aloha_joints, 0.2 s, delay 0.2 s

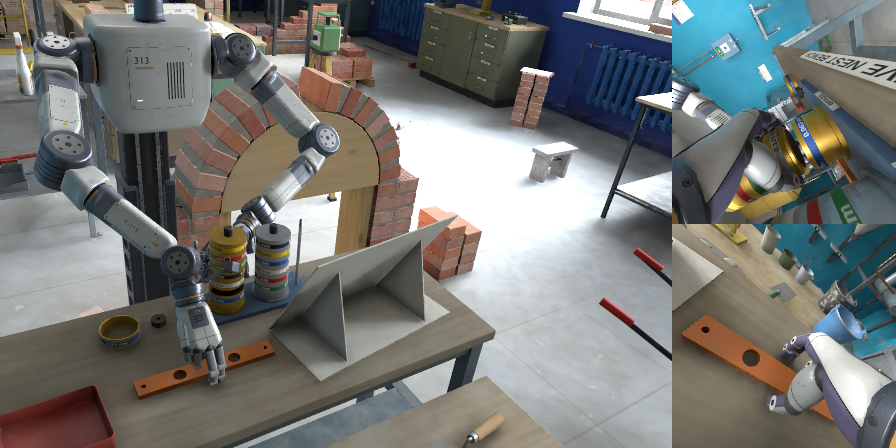R joints 70 12 -106 49 50 -39 65, 720 -100 14, 0 0 -100, 100 -1 0, 63, tips 15 9 124, 24 87 125, 6 87 125, -10 40 64, -21 40 57. L joints 34 39 -77 99 -82 -11 44, 535 14 92, 94 -26 -21, 26 97 0, 75, tips 16 -3 124, 21 -93 125, 4 -93 125, -12 -92 121, -28 -92 108. Torso joints 838. Base. Camera 1554 -395 856, -72 50 -49, 52 85 10
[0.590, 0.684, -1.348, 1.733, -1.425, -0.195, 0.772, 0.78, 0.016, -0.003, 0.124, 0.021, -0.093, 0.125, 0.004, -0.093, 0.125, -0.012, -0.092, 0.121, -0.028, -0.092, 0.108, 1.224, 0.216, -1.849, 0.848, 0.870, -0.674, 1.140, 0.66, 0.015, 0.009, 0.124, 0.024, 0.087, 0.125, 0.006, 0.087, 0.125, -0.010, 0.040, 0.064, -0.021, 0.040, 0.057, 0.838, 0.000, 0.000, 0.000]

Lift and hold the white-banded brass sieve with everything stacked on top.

[0.593, 0.682, -1.349, 1.733, -1.415, -0.195, 0.763, 0.62, 0.012, -0.039, 0.119, 0.021, -0.073, 0.125, 0.005, -0.084, 0.125, -0.011, -0.086, 0.121, -0.027, -0.093, 0.108, 1.224, 0.216, -1.849, 0.848, 0.872, -0.673, 1.138, 0.28, 0.017, 0.037, 0.119, 0.023, 0.073, 0.124, 0.006, 0.073, 0.123, -0.010, 0.040, 0.062, -0.021, 0.039, 0.056, 0.838, 0.000, 0.000, 0.000]
